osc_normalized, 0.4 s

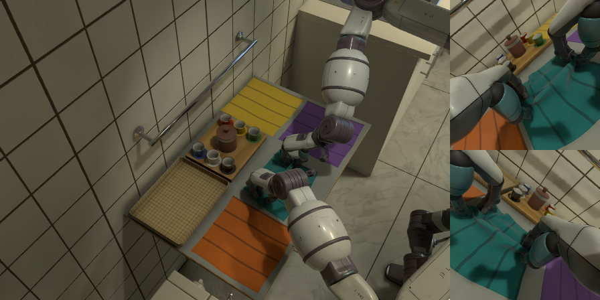R 637 24 20, 0 0 -100, 99 -12 0, 0, tips 22 50 152, 30 69 154, 6 69 154. L 694 194 20, 0 0 -100, -88 48 0, 25, tips 21 -36 153, 30 -81 154, 6 -82 154. Base. Camera 508 987 1278, 24 -58 -78, -94 -35 -2

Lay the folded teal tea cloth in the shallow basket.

[0.001, 0.000, 0.004, 0.000, 0.000, 0.000, 1.00, 0.000, 0.000, 0.000, 0.000, 0.000, 0.000, 0.000, 0.000, 0.000, -0.001, 0.000, 0.129, 0.000, 0.000, 0.000, 0.46, 0.000, 0.011, -0.001, -0.002, -0.017, -0.002, -0.001, -0.016, -0.001, 0.000, 0.000, 0.000]
